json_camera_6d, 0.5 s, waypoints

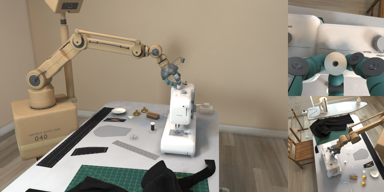R 189 -78 1491, 56 80 20, -52 53 -67, 18, tips 0 -23 119, 20 12 120, -10 6 114. Camera 732, -1 -95 -32
{"arm": {"position": [0.189, -0.078, 1.491], "rotation": [0.645, -0.278, -0.712, -0.518, 0.526, -0.675], "gripper": 0.018, "thumb": [0.000, -0.023, 0.119], "index": [0.020, 0.012, 0.120], "middle": [-0.010, 0.006, 0.114]}}

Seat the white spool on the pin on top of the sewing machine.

{"arm": {"position": [0.189, -0.078, 1.490], "rotation": [0.645, -0.278, -0.712, -0.518, 0.526, -0.675], "gripper": 0.041, "thumb": [0.000, -0.031, 0.119], "index": [0.027, 0.016, 0.119], "middle": [-0.027, 0.016, 0.119]}}
